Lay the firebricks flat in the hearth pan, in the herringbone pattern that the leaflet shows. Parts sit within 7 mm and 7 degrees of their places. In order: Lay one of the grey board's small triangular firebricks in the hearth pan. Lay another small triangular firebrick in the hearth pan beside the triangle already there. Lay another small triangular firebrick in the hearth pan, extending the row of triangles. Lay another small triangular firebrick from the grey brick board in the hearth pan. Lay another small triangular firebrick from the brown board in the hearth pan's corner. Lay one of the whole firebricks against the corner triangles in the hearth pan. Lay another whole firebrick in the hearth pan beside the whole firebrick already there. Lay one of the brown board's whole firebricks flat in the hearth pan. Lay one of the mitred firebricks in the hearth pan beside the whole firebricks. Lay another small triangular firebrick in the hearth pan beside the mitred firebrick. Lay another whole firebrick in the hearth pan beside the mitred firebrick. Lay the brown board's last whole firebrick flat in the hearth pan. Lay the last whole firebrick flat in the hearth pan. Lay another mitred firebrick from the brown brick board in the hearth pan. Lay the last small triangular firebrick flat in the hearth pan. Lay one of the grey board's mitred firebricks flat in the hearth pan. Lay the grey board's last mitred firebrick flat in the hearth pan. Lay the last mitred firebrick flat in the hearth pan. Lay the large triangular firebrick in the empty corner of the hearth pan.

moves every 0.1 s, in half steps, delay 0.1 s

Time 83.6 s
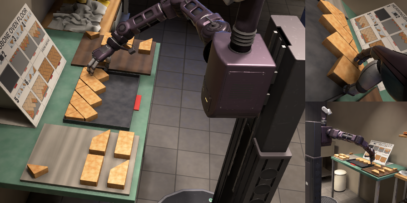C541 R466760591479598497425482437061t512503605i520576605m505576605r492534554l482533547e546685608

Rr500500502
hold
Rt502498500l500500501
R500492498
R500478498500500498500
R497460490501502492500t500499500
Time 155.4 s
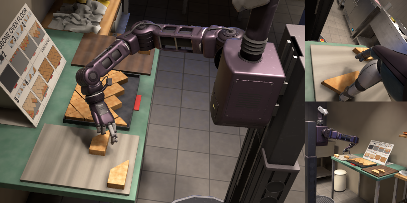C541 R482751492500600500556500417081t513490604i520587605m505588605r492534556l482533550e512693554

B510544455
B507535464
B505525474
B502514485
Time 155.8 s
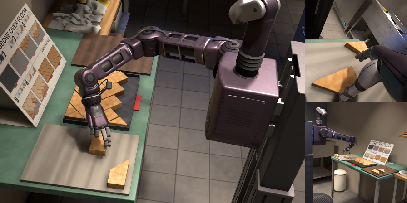C541 R479751489501600500545500411081t513490604i520587605m505588605r492534556l482533550e516693547

hold
hold
hold
hold
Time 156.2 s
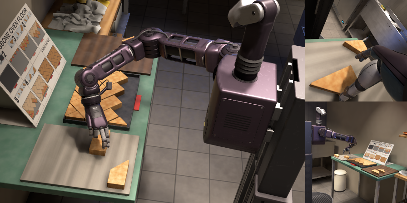C541 R479751489500600500544500410081t513490604i520587605m505588605r492534556l482533550e517693547

hold
hold
R502498498
hold
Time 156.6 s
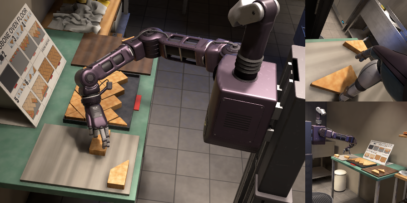C541 R479751489500600500544500410081t513490604i520587605m505588605r492534556l482533550e517693547

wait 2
R500526502500502500500
R499552504
R499560504
R498542500500500502500t500508501i500496500m500494500
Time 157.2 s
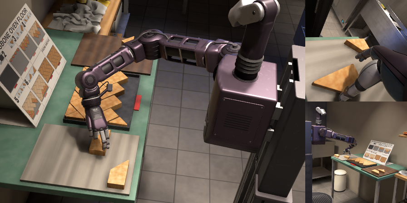C541 R478758489501600500543500410081t513490604i520587605m505588605r492534556l482533550e517697545

R500522500t500514501i500489500m500488500
Rm500488500
Rt500501500i500504499m500501500
Rt501508502i499505500m500498501r500500498l501500499
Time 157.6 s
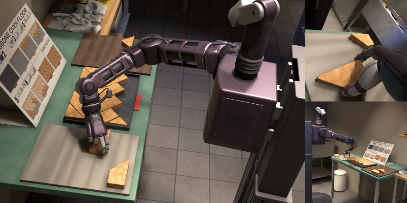C541 R478761490500600500543500410070t513498604i520579606m505582605r492534556l482533550e517699545

Rt501515502i499499501m500493500l501500498
R502496498t501517502i500493502m500491501r500500497
R503484495t501517500i500492501m501489500l501500498
R503468495m501488500r500500498l500500498
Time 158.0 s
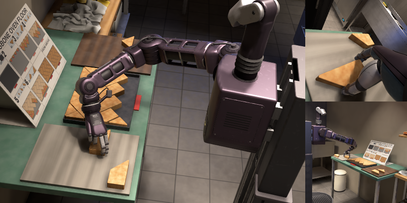C541 R478761490500600500543500410069t513501606i520582607m504584605r492534553l482533548e517698545

R502448498500502500500t500515500i499495501r500500498l500500498
R502436502500506500500m501487500r500500498l500500498e503462520
R505450509500518500500i498496501r500500498e513466530
R509472517500532500500
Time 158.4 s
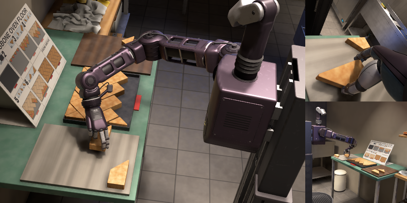C541 R478752490500600500541500409068t513501605i521580607m504584605r492533551l482533546e518693549

R512492529500546500500r500500498l500501498
R515496536500558500500
R518498540500566500500
R520498541500568500500
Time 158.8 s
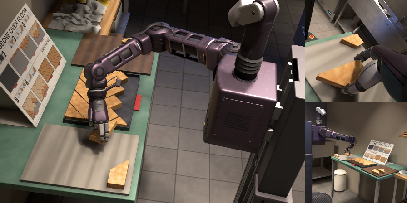C541 R480750496500600501511501401068t513501605i520580607m504584605r492533549l482534544e527691559

R518498542500568500500t499516500r500501499l500501499e561478554
R518496542498566500500
R518496540498566500500
R518498540500566500500
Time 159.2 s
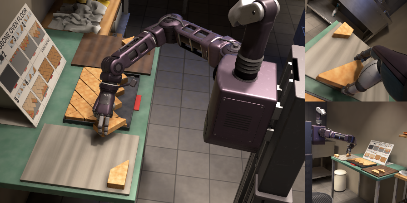C541 R483750504500600500468500405068t513501605i520580607m504584605r492534548l482535543e538687569

R518498542500568500500m502488499r499501499
R518498542500568500500
R518498540500568500500
R518498540500568500500
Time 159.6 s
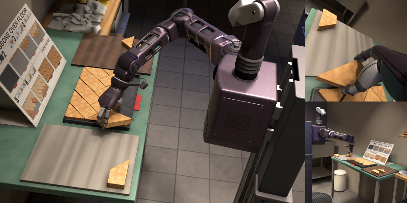C541 R486750512500600500431500427068t513501605i520580607m505584605r491535547l482535543e548686575

R516496540500568500500
R516498542500568500500
R516498542500568500500
R516498542500568500500
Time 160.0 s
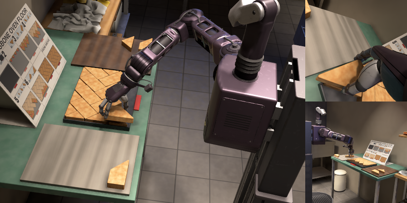C541 R489750520500600500407500463068t513501605i520580607m505584605r491535547l482535543e556689577

R516498542500570500500
R518500540500568500500
R518504538500564500500e506506499
R515510534500558500500e500506498
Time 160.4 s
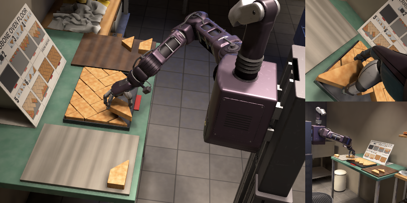C541 R492750529500600500400500506068t513501605i520580607m505584605r491535547l482535543e559691578

R510516527500544500500
R507518517500530500500i497496500m502488500r500501500
R503510508
R502504502502506500500
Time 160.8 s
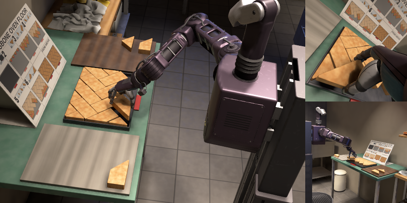C541 R494753534499600499406500533068t513501605i520580607m505584605r491536547l482535543e559693577

hold
hold
hold
R501504494502498498500
R501512494502496498500
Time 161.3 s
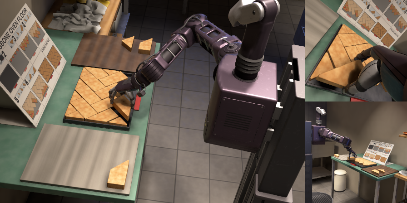C541 R494753534500600500406500534068t513501605i520580606m505584605r491536547l482535543e558693577

R501518494502496498500
R501520496
R501514496
R500510498
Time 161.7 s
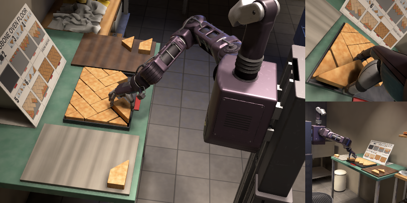C541 R494757533501600501405500532068t513501605i520580606m505584605r491536547l482535543e558695576

R496502499
R496502499
R498502498i497497501m503487501
R500504498
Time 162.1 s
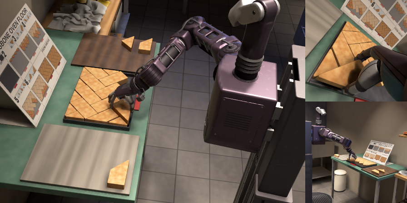C541 R494758533501600501405500532068t513501605i520580606m505584605r491536547l482535543e557695576

R502506498501500506500
R504508497504500512500
R505508495507498517500
R505506495507498517500
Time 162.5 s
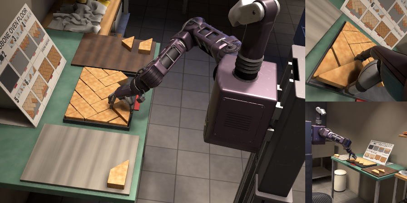C541 R494760533496600502405496532069t513501605i520581607m505584606r491536547l482535543e558697576

R503504495504500514500
hold
hold
hold
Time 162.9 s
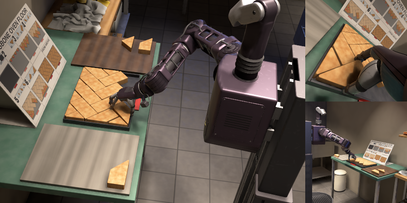C541 R494761533489599504406488532069t512501605i520581607m505584606r491536547l482535543e559699576

R500498498t500512501i498497500m501490500
Rt500504500i499499500m501497500
Rt500499500i500501500m500501500
Rt500498500i500503499m500503500
hold
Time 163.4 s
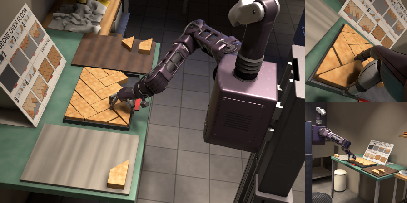C541 R494761533489599504406488532072t512499605i520582607m505585606r491536547l482535543e559699576

Rt500496500m501500500r500499501l500500501
R500498500t500496500r500498503l500500502
R500486500500500498500t500496500i500505499r500499505l500499503
R500470498499498496500l500499503
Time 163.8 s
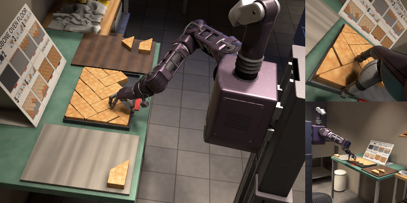C541 R494760533489599504406488532076t512495605i519580607m506586606r491534549l481535544e560698576

R501452490499494492500t500499500i500505499r500500502
R499446482496486488500t500497499i500505498m500503499r500500502
R499460464496470486500l501498503
R501480449496456484500r500500502l501499503e486476502
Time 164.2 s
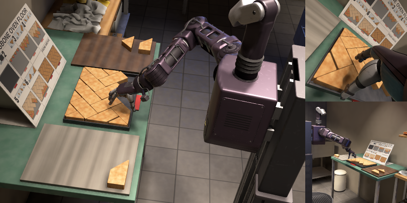C541 R494752531494600502404493526081t512492604i520586605m506587605r491534553l481534547e559694577

R502494435498444488500r500500502e480482499
R502498429499438492500
R503500425500436498500
R503500425498436500500
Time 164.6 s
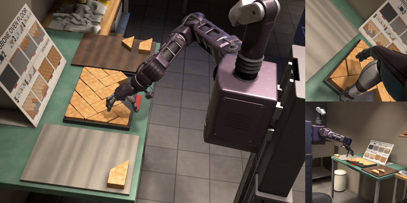C541 R495751518500600501401501486081t512491603i520588604m506589605r491534555l482533550e554692576

R505500424498436500500
R503498425498436500500
R503500425500436500500
R503500425500436500500
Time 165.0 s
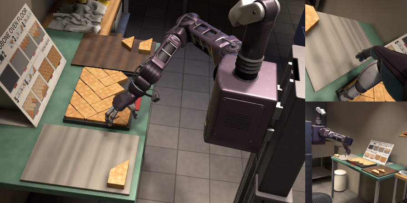C541 R496751506500600500413500451081t512490603i520588604m506589605r491534555l482533550e548691574

R503500425500436500500e442482474
R503498425500436500500
R503498425500436498500
R503498425500436498500
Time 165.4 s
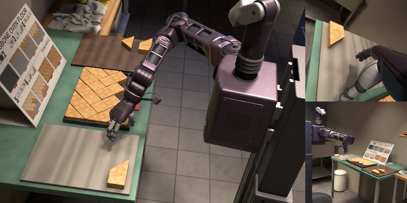C541 R496751492500600500440500420081t512490603i520588604m506589605r491534555l482533550e536688567

R503500425500436500500
R503500425500436500500
R505500426500436500500
R503498425500436500500
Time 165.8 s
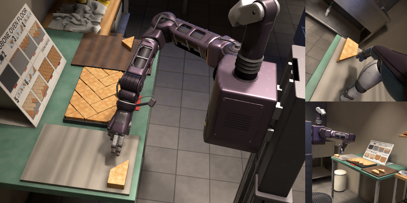C541 R497751478501600501477501403081t512490603i520588604m506589605r491534555l482533550e523685557

R503500425500434500500
R505500424498436500500
R506500428498438500500e455520428
R505498437498446500500e461516431
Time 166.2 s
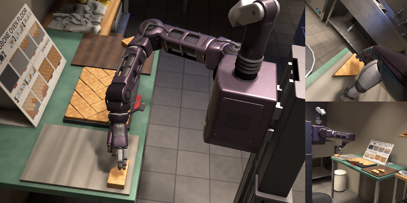C541 R498751465500600500518500402081t512490603i520588604m506589605r491534555l482533550e514688544

R503500451500458500500
R503502467500472500500
R501500482500486500500
hold
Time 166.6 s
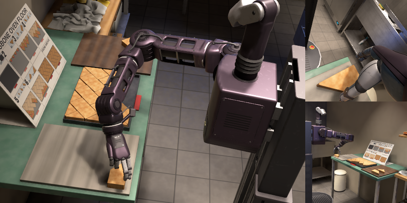C541 R498751456501600500543500409081t512490603i520588604m506589605r491534555l482533550e510690535

R502500498
hold
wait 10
R502502498
R495516497500500502500
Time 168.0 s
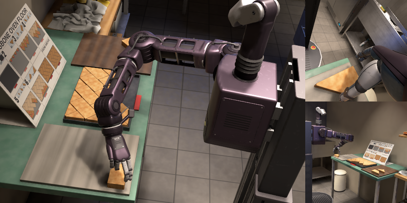C541 R498751456501600500543500410081t512490603i520588604m506589605r491534555l482533550e510690535

R489534496
R490542498
R494542499
R500532498
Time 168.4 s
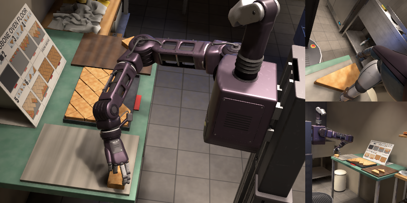C541 R497757456500600500543500410081t512490603i520588604m506589605r491534555l482533550e510695533

R502524498t500508501i500494501m500493500
Rt500509501i500486501m500487500
Ri500493501m500487501
Rt500501500i500495500m500502500
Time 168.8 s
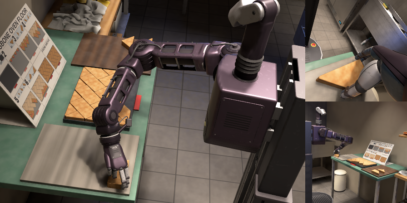C541 R497761456500600500543500410072t512496604i520579605m505582605r491534555l482533550e510697533

Rt500509501i500499500m500498500
Rt501516502i500495501m500493500r500500498l500500498
R502498498t501522501i499493501m500488500
R502484498i499492501r500500498l501500498
R502468498m500488500r500500498l501501498e495472505
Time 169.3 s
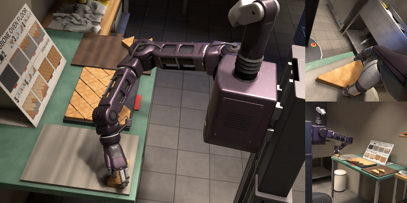C541 R497760456500600500543500410068t513500605i520577606m505583605r491534553l482533548e510696533

R500448500500502502500m501487500r500500498e496460513
R501438506502506500500r500500498l500500498
R501452522502518500500
R502472542500530500500t500519500r500500498l500500498
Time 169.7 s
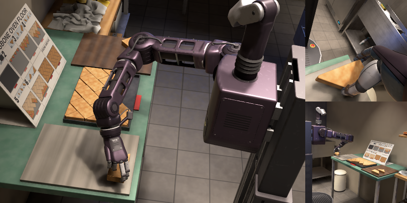C541 R496751457500600501539501408068t513500605i520577606m504583605r492534551l482533546e510689536

R502492566500546500500
R502496583500558500500e554472591
R502498593500566500500r500501498l500501499e562466592
R502498597500568500500
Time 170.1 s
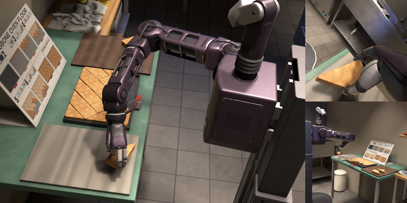C541 R496750472500600501506501400068t513500605i521577606m505583605r492534549l482534544e519685551

R504498594500568500500
R504498594500568500500
R502496595500566500500
R502498595500566500500
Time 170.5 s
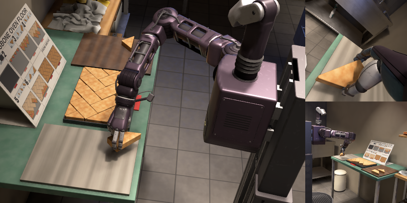C541 R496750490499600500463500407068t513500605i521577606m505583605r492535548l482535544e533682566

R502498595500566500500
R502498595500568500500
R502498595500568500500
R502498595500568500500
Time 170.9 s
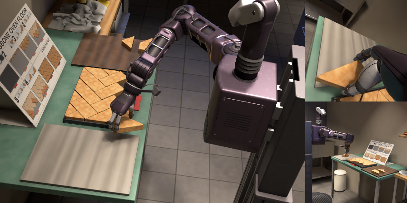C541 R496750508500600500427500431068t513500605i521577606m505583605r492535548l482535544e550684576

R502498595502568500500
R500498595502568500500
R500498595500568500500t499519500i497493500m502487499r500501499l500501499
R500498597500568500500
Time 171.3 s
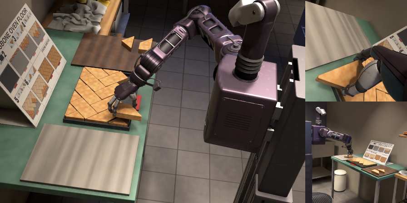C541 R496750527500600500405500469068t512500605i520577606m505583605r492535548l482535543e563685580

R502498597500568500500
R502498595500568500500
R501504589500564500500
R500510581502558500500e517494504
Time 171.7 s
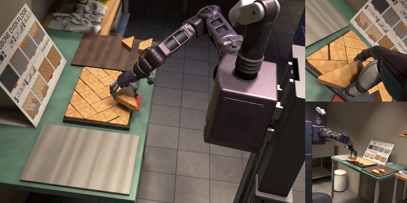C541 R496750545500600499401500512068t511500605i520577606m505583605r492536547l481536543e571685581

R501516561502544500500
R500516540502530500500
R501510518
Rt501519500m502487500
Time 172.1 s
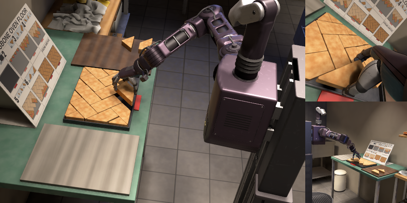C541 R496753554500600500406500534068t511500605i520577606m505583605r492536547l481536543e571685581

hold
R499498496500500500500
hold
hold
R499508496498500500500
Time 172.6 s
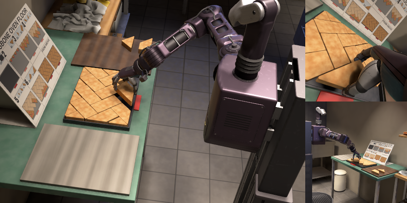C541 R495753554500600500406500534068t512500605i520577606m505583605r492536547l481536543e571685581

R497518494496498501500
R497526496
R497522496
R500518498
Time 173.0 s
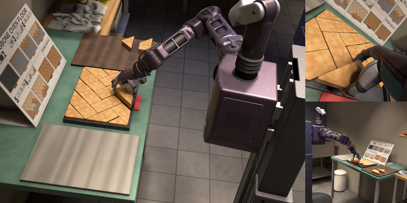C541 R495757554500600498406500533068t512500605i520577606m505583605r492536547l481536543e570687581

R502512498500500502500t502519500
R501510496501500506500
R503508493504500512500
R503506493506500515500
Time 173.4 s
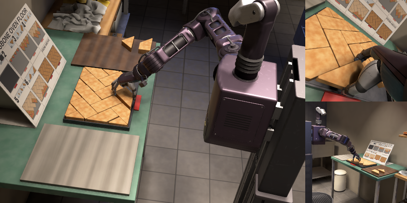C541 R495760553496600499406497533068t513500605i520577606m505583605r492536547l481536543e570688580

R503506495507500517500t500514500i498495500m501490500
R503504495504500514500t500505500i499498500m501497500
Rt500499500i500501500m500501500
Rt500497500i500503500m500503500
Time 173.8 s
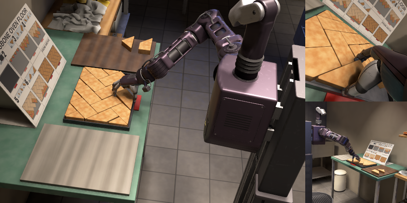C541 R495761553488599502406488533070t512498604i520577606m505584605r492536547l481536543e572690580

R500498498t500496500i500505500m500505500
Rm500503500
Rt500497500i500505500m501500500r500500502l500499503
Rr500499503
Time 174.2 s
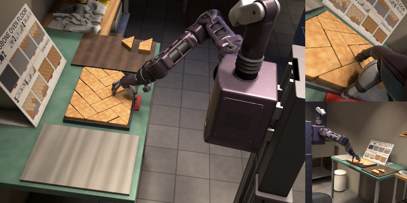C541 R495761553488599501406488533079t512494604i520583606m505587605r492536547l481535543e572689580

Ri500502500r500498506l500499503
Rl501498504
Rr500500503
Rr500500502l500500501
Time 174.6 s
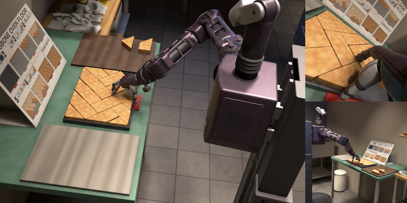C541 R495761553488599501406488533081t512493604i520586606m506586605r492534554l482533548e572689580

Rr500500502l500500502
hold
R500492498
R500476498
R500458498501498496500
R501444494501490490500
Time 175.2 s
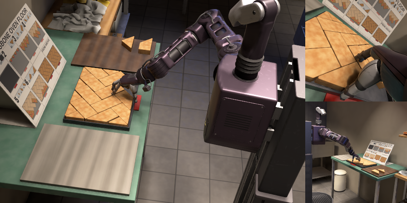C541 R495758553488599501406488533081t512493604i520586606m506586605r492534555l482533550e573688581

R504450487500478484500t501505500i500497500m500495500
R507468479501462482500
R510488472502450486500t500505500i500497499m500495500
R511496468503442492500i500497499m500497500
